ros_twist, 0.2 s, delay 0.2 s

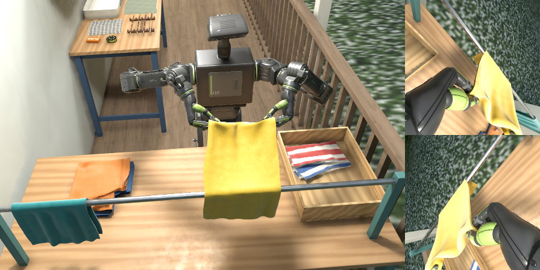R 574 -94 1267, 32 89 -32, 61 -45 -65, 0, tips 16 41 125, 22 52 126, 2 48 124, -13 47 122, -27 49 109. L 575 102 1262, 30 -89 -33, -61 -45 66, 0, tips 14 -38 126, 22 -51 126, 6 -53 127, -12 -47 122, -28 -49 109. Base. Camera 1600 -174 2119, -75 3 -66, 6 100 -3

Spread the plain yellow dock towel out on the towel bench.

right_twist: {linear: {x: -0.041, y: -0.002, z: 0.135}, angular: {x: 0.02, y: -0.05, z: 0.00}}
right_gripper: {position: 0.000}
right_thumb: {thumb_x: 0.000, thumb_y: 0.000, thumb_z: 0.000}
right_index: {index_x: 0.000, index_y: 0.000, index_z: 0.000}
right_middle: {middle_x: 0.000, middle_y: 0.000, middle_z: 0.000}
right_ring: {ring_x: 0.000, ring_y: 0.000, ring_z: 0.000}
right_little: {little_x: 0.000, little_y: 0.000, little_z: 0.000}
left_twist: {linear: {x: -0.041, y: 0.000, z: 0.132}, angular: {x: 0.00, y: -0.06, z: 0.00}}
left_gripper: {position: 0.000}
left_thumb: {thumb_x: 0.000, thumb_y: 0.000, thumb_z: 0.000}
left_index: {index_x: 0.000, index_y: 0.000, index_z: 0.000}
left_middle: {middle_x: 0.000, middle_y: 0.000, middle_z: 0.000}
left_ring: {ring_x: 0.000, ring_y: 0.000, ring_z: 0.000}
left_little: {little_x: 0.000, little_y: 0.000, little_z: 0.000}
cmd_vel: {linear: {x: 0.000, y: 0.000}, angular: {z: 0.00}}
